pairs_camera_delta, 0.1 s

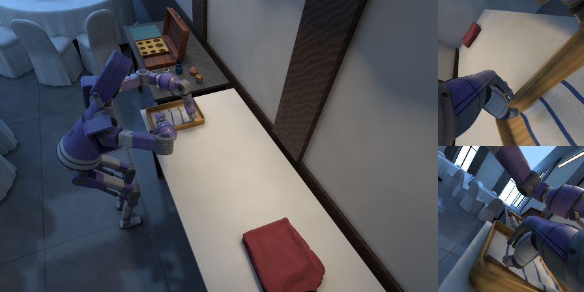R -401 -156 1912, -16 26 95, -24 -94 22, 25, tips 15 27 124, 21 67 125, 4 67 125, -12 67 122. L -194 -208 1959, 9 44 89, -32 -83 45, 19, tips 15 -30 125, 21 -64 126, 4 -64 126, -13 -64 122. Base. Camera 1416, 4 -66 -75

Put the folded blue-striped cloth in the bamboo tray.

R: position x=+0 y=-2 z=-5 rotation rx=-0.6 ry=-0.1 rz=+0.1 grip=+1 thumb thumb_x=+0 thumb_y=+0 thumb_z=+0 index index_x=+0 index_y=+0 index_z=+0 middle middle_x=+0 middle_y=+0 middle_z=+0 ring ring_x=+0 ring_y=+0 ring_z=+0 | L: position x=+1 y=-2 z=-5 grip=-1 thumb thumb_x=+0 thumb_y=+0 thumb_z=+0 index index_x=+0 index_y=+0 index_z=+0 middle middle_x=+0 middle_y=+0 middle_z=+0 ring ring_x=+0 ring_y=+1 ring_z=+0 | base forward=+0 left=+0 turn_left=+0.0
